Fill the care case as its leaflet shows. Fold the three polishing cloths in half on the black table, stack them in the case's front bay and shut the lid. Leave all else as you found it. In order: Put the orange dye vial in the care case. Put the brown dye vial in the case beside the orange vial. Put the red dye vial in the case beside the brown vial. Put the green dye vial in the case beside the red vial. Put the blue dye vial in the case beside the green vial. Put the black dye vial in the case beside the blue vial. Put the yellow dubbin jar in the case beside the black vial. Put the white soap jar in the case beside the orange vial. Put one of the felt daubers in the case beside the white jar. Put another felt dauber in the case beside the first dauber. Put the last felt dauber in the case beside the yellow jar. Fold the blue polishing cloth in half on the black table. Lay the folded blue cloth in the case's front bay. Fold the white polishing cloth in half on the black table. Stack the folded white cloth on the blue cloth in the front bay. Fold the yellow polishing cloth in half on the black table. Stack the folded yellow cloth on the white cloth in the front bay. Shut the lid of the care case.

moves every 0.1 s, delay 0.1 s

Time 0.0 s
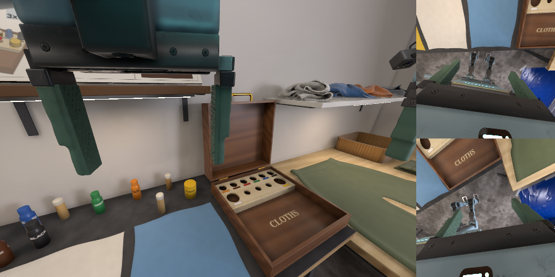C520 R583523297500600501599500514110e618488231 L486516281500600500599500514110e420495261 E491520

hold
R500501500 L498501500
R500502500501498500500 L495503500501500500496
R499504499501496501500 L490506500502500500500
R498506498502494502500 L484510500503499501496
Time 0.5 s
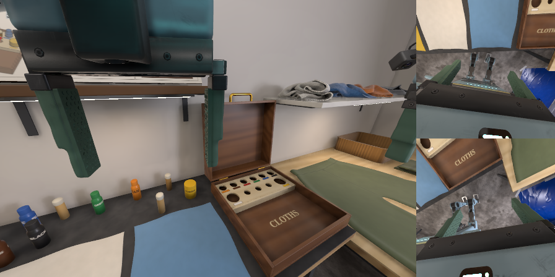C520 R583524297499600501598500517110e619489231 L484518281500600502599500514106e417496261 E491520

R497508498503492503500 L477514501504499501500
R497510498504490503500 L472516502504500501496
R497512498504490503500 L470517502505500501500
R496512498504490503500 L469518501505499501495e468511490
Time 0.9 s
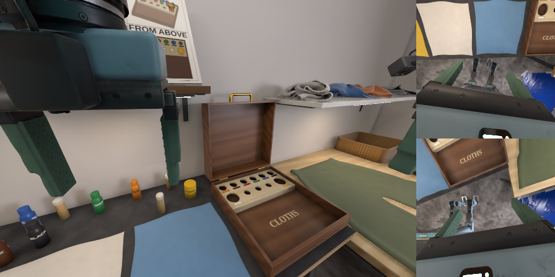C520 R582528296494600507595503531110e624494230 L472525281498600509599501515098e405500259 E491520

R496511498503489503500 L469519501505499501500e468511488
R497511498503489503500 L469518501505499501496e470513488
R497512498504489504500 L470518501505499501500e471515488
R497512498504489504500 L470518501505499501496e472516487
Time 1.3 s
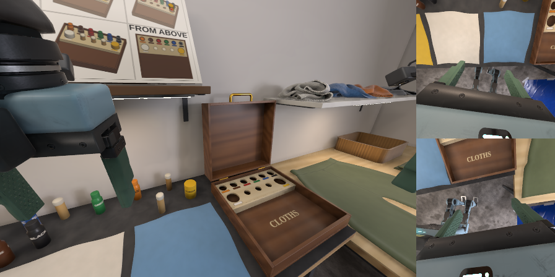C520 R580533295488599511588506547110e630501230 L459533282497599517599500517089e391506254 E491520

R497511498504490503500 L470518501505499501500e472516485
R496511497504490503500 L469518501505499501495
R496511497504489503500 L469518501505499501500
R497511498503489503500 L469518501505499501496
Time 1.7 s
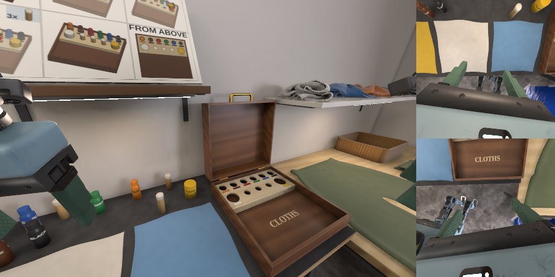C520 R578538294481597514579506561110e635509230 L445541283495597524598500518080e379514247 E491520

R497511498503489503500 L470517501505500501500
R497512497504489503500 L470517501505500501496
R497512497504490503500 L470518501505499501500e479519476
R496511497503490503500 L469518501505499502495e480519474
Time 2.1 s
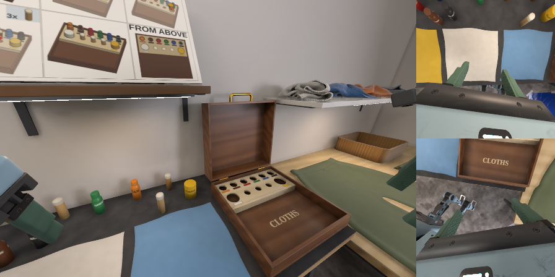C520 R577543293474595516568506573110e640519231 L432549283494595532598500519072e368523238 E491520

R496511497503489503500 L469518501505499502500e481520473
R496511497504489503500 L469518502505499501496
R497511497504490503500 L470517502505499501500
R497511497504490503500 L470518501505499501496
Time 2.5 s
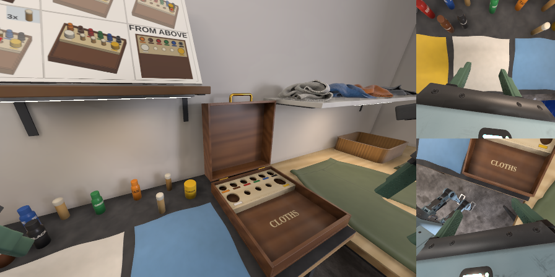C520 R576548292467593517555504584110e643529233 L418557284491592539598500521063e361533225 E491520

R497511497504489504500 L470518501505499501500
R497512497503489503500 L469517501505499501497
R497511497503490503500 L472516501505499501500
R497509497503492502500 L476514501505499501500
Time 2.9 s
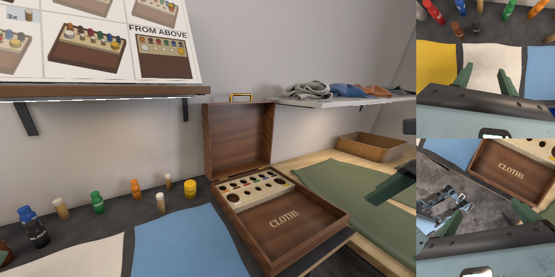C520 R574553291460590516540502592110e645543237 L405565284490588546598500522056e356542211 E491520

R498506498502494502500 L483510500
R499504499501496501500 L489506500502500500500
L494503501
R500501500
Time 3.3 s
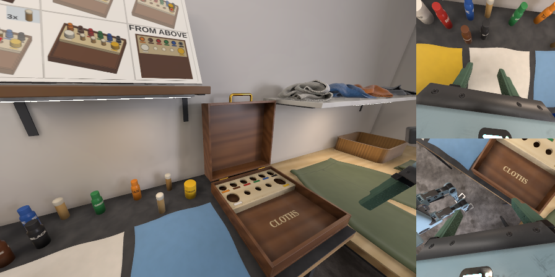C520 R573555290457589515534500594110e645548238 L399568285489587549598500522056e355545205 E491520

R500501500500500500500
L500500500
hold
B501499500
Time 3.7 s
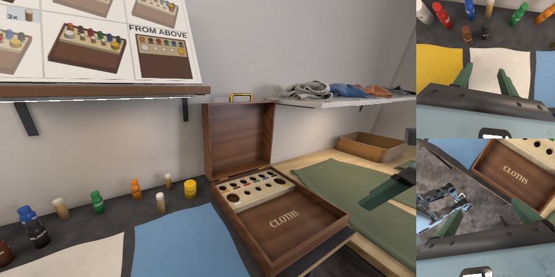C520 R573556290457589515534500594110e645549239 L399568285489587549597500522056e355545205 E491520

B502496501
B505491503
B508487504
B510483505
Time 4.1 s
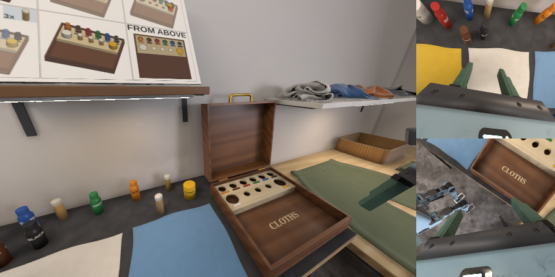C520 R574555290457589516534500594110e645549239 L399568285489587549597500522056e356545205 E491520

B512480507
B515476508
B517473508
B518470509
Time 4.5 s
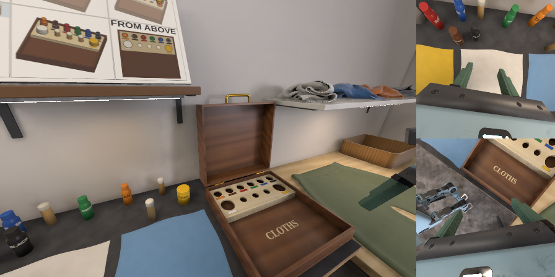C520 R574555290457589515534500594110e645549239 L399568285489587549597500522056e356545205 E491520

B519468510
B520466511
R500500500 B522464511
B522463512
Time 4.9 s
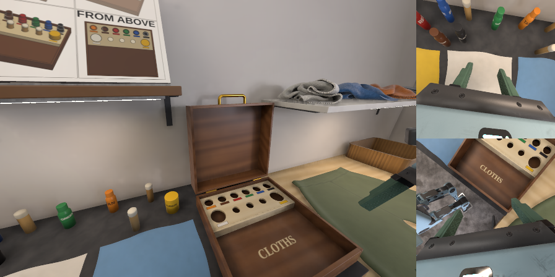C520 R574555290457589515534500594110e645549239 L399568285489587549597500522056e356545205 E491520

B523463512
B523463512
B522463512
B521464511
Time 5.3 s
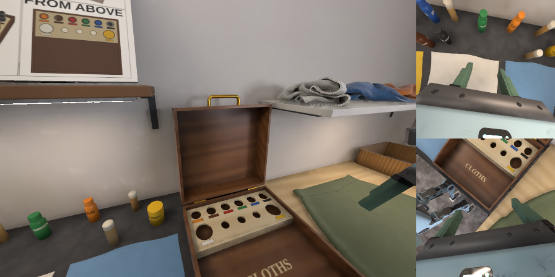C520 R573556290457589515534500594110e645549238 L399568285489587549597500522056e356545204 E491520

B521466511
B520468510
B519469510
B517472509
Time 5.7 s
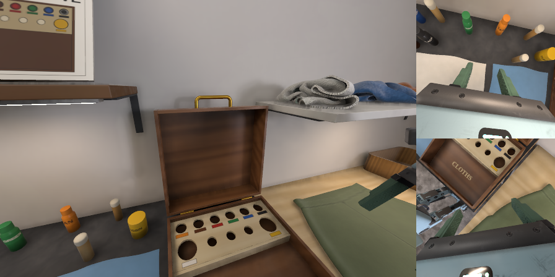C520 R573556290457589515534500594110e645549238 L399568285489587549597500522056e356545204 E491520

B515475508
B513479507
B511482506
B508486504
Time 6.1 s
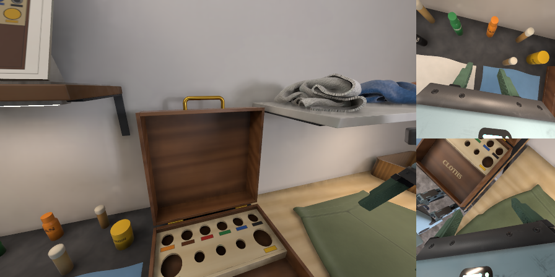C520 R573556290457589515534500594110e644549237 L399568285489587549597500522056e354545204 E491520

B506490503
B503494502
hold
hold
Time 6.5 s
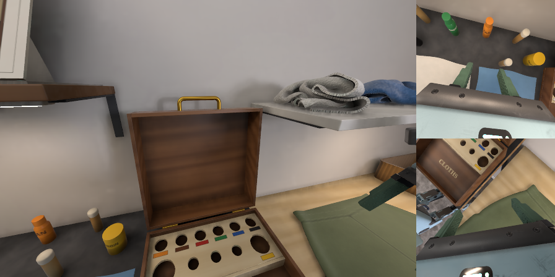C520 R573556290457589515534500594110e645549238 L399568285489587549597500522056e355545204 E491520

hold
hold
hold
L499500502
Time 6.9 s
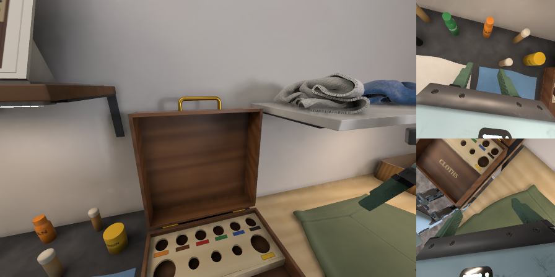C520 R573556290457589515534500594110e645549238 L399568285489587549597500522056e355545205 E491520

L498501505500500500497
L496502511
L494503516500499500500
L493504519
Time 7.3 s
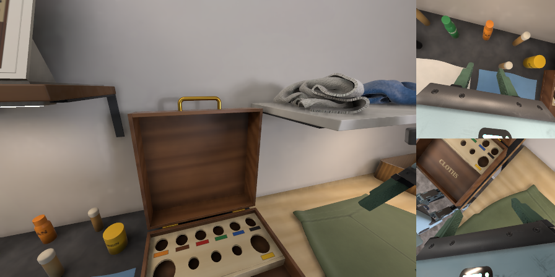C520 R573556290457589515534500594110e645549239 L397569289489587549597500523053e356545207 E491520

L493505522
L492507523
L492508523500499501500
L492508523501499501497
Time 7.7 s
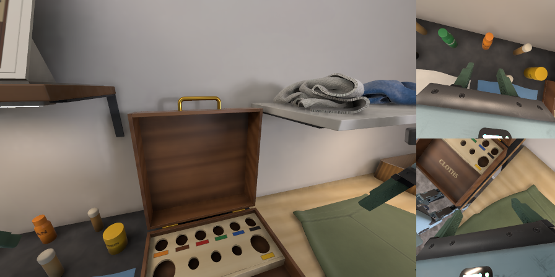C520 R573556290457589515534500594110e645549239 L394572299488587548597500524053e356545213 E491520

L493508522501499500500
L494509521
L494510521500499500500
L494511522
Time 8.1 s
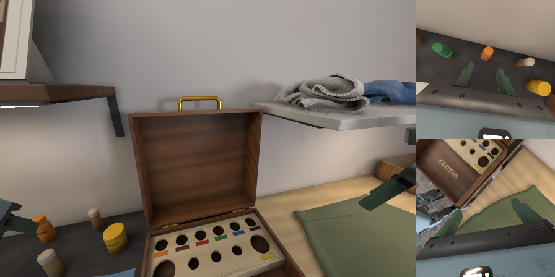C520 R573556290457589515534500594110e645549239 L391575309488587548597500525050e357545219 E491520

L494511521e504499512
L495511518e503499511
L496509514e501501508
L498507509e501501506
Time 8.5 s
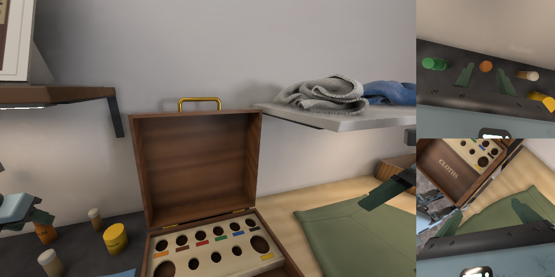C520 R573556290457589515534500594110e645549239 L389581317488587548597500525050e358546224 E491520

L499504505
L500502502
hold
hold
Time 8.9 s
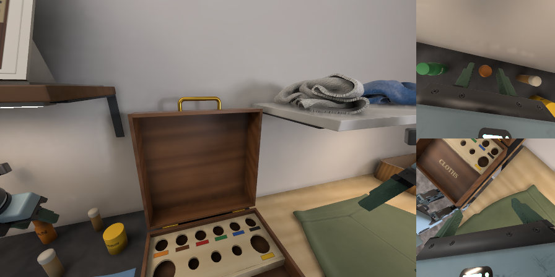C520 R573556290457589515534500594110e645549239 L389582318488587549597500525050e359546225 E491520

L500500500500500500496
hold
L501500501500500500496
hold
L500500500500500500496
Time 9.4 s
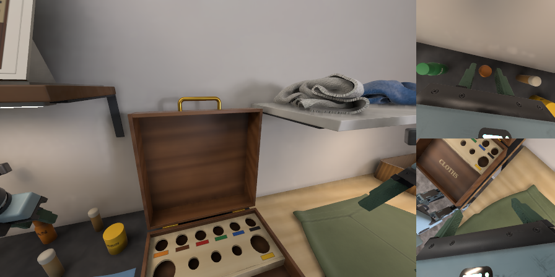C520 R573556290457589515534500594110e645549239 L389582319488587549597500525042e359546226 E491520

hold
L500500500500500500496
L500500500
L500500500500500500496
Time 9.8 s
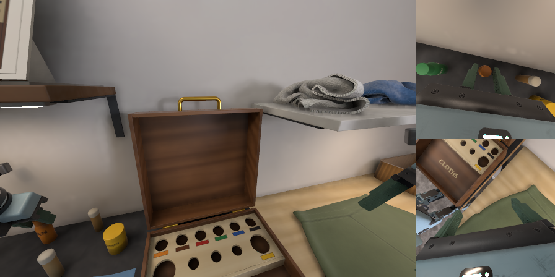C520 R573556290457589515534500594110e645549239 L389582318488587549597500525034e359546226 E491520

hold
L500500500500500500496
hold
L500500500500500500496
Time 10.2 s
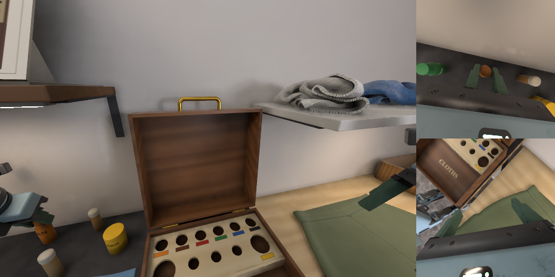C520 R573556290457589515534500594110e645549239 L389582318488587549597500525026e359546226 E491520

hold
L500500500500500500496
hold
L500500500500500500496
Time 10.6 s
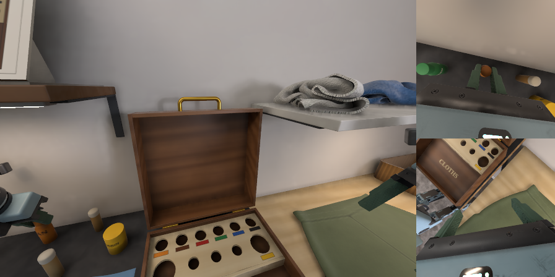C520 R573556290457589515534500594110e645549239 L389581318487587549597500525021e359546226 E491520

hold
L500500500500500500505
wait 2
L500497499
L501493497
L502489493
L503489488
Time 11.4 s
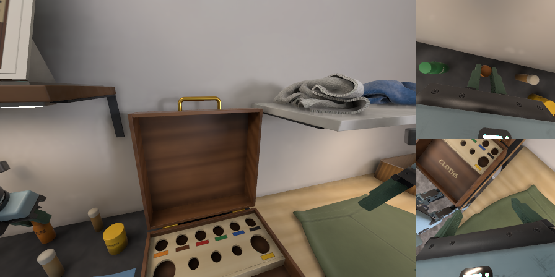C520 R573556290457589515534500594110e645549239 L389579317488587549597500525021e359545225 E491520

L505491479500501500500
L507494471
L509497466500501500500
L511498464500502500500
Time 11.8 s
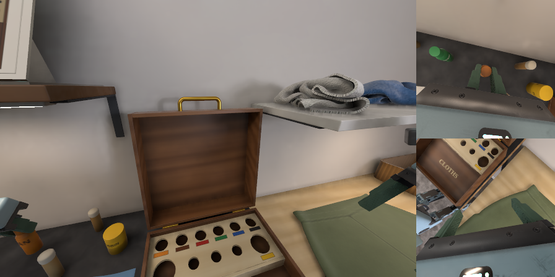C520 R573556290457589515534500594110e645549239 L392576305488586549597500524021e357546216 E491520

L513497466
L515497470
L518496476500501500500
L521495480500502500500
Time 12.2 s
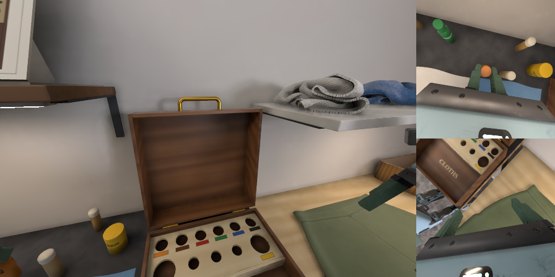C520 R573556290457589515534500594110e645549239 L399575292488586550597500522021e356546209 E491520

L526493482499502499500
L530493483
L532492486499501500500e503487518
L523494492e503490517
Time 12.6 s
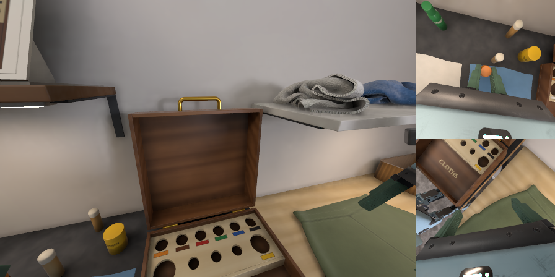C520 R573556290457589515534500594110e645549239 L410572285490586549598500520021e356545211 E491520

L510497498500501500500e501496507
L502500500
hold
hold
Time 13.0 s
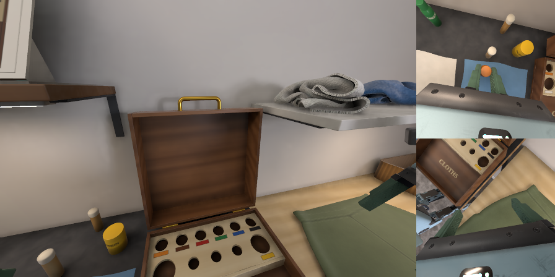C520 R573556290457589515534500594110e645549239 L414571284490586549598500519021e357542216 E491520

L502498501
L506496502
L511493504
L516490505
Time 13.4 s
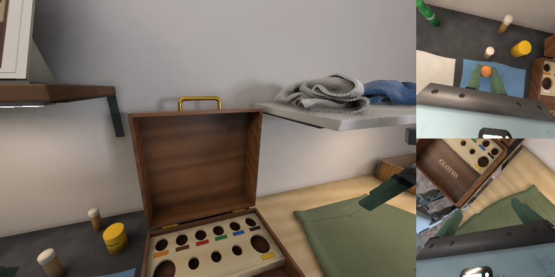C520 R573555290457589515534500594110e645549239 L417569285490586549598500519021e358540219 E491520

L522488506
L526488507500501500500
L528490509
L529492509500501500500
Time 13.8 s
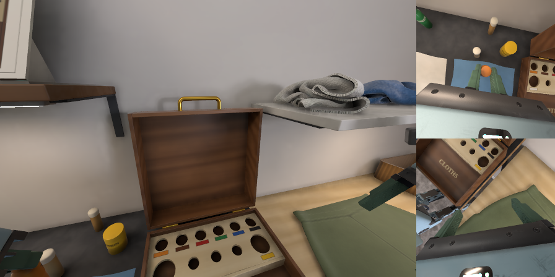C520 R573556290457589515534500594110e645549239 L427564288491586550598500519021e363534233 E491520

L529494508500502500500e516484528
L530496508500503500500
L530497509500503500500
L530498510500503499500
